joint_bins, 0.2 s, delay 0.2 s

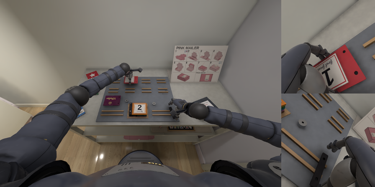R joints 38 67 -70 132 22 -63 66, 418 -220 52, 1 0 -100, 99 16 1, 96, tips 15 -9 124, 24 102 126, 6 102 125, -10 40 66, -21 39 60. L joints 65 13 -74 53 37 -56 48, 728 87 44, 1 0 -100, -100 0 -1, 86, tips 15 4 124, 24 -97 125, 6 -97 125, -10 -40 58, -22 -41 52. Torso joints 711. Base. Head 0 52. Camera 126 -1 615, 61 0 -79, 0 -100 0

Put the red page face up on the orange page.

128 128 128 128 128 129 128 255 128 128 128 128 128 128 128 128 128 128 128 128 128 128 128 127 145 131 150 178 137 46 189 128 128 128 128 128 128 128 128 128 128 128 128 128 128 128 128 128 128 128 128 128
